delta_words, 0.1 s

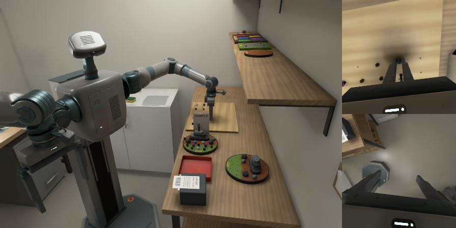R -331 458 481, 0 100 0, -55 0 -83, 128. L 237 748 1428, 0 100 0, -19 0 -98, 18. Base. Camera 780, -3 44 90, 100 6 0

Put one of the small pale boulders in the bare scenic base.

R right 0 tipaway 0 L left 1 up 4 tipaway 0 close 3 B500500500
